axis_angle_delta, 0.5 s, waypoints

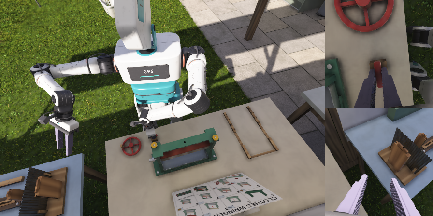R 486 -401 346, 54 -30 -79, -49 -87 0, 50. L 315 -33 54, 0 1 -100, -97 -23 0, 13. Base. Camera 726 113 1017, -54 -7 -84, 1 100 -9

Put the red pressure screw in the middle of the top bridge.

left position: 1.1 1.7 16.0; gripper: 0.0
base: 0.0 0.0 0.0
